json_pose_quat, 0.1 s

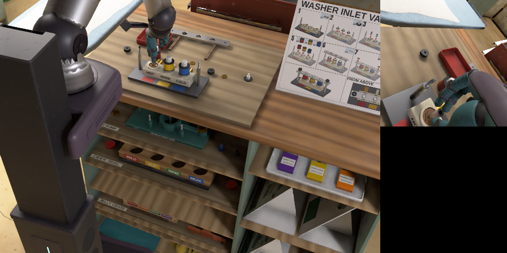R 500 -42 979, 0 0 -100, 89 45 0, 15, tips 15 32 125, 24 62 126, 6 62 126, -10 40 66, -21 39 60. Base. Camera -692 -507 1856, 70 20 -68, 29 -96 3
{"arm": {"position": [0.500, -0.042, 0.979], "rotation": [0.001, -0.522, -0.853, -0.001], "gripper": 0.015, "thumb": [0.015, 0.032, 0.125], "index": [0.024, 0.062, 0.126], "middle": [0.006, 0.062, 0.126], "ring": [-0.010, 0.040, 0.066], "little": [-0.021, 0.039, 0.060]}, "base": [0.000, 0.000, 0.000]}

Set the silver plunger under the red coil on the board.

{"arm": {"position": [0.499, -0.042, 0.969], "gripper": 0.007, "thumb": [0.015, 0.037, 0.125], "index": [0.024, 0.057, 0.125], "middle": [0.006, 0.057, 0.126]}}
